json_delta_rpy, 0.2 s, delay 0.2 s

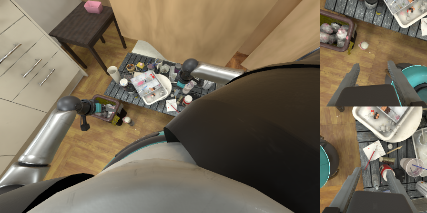R 310 -275 340, 12 1 -99, 57 -82 6, 53. L 365 150 353, 17 -19 -97, -40 -91 11, 58. Head -27 69. Camera 60 -25 920, 32 -16 -93, -45 -89 0

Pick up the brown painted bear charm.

{"right": {"position": {"x": 23.1, "y": 16.0, "z": -4.8}, "rotation": {"roll": -0.9, "pitch": -2.7, "yaw": 13.6}, "grip": 0.49}, "left": {"position": {"x": 1.8, "y": -44.3, "z": -3.0}, "rotation": {"roll": -3.0, "pitch": -5.1, "yaw": -8.5}, "grip": 0.58}}
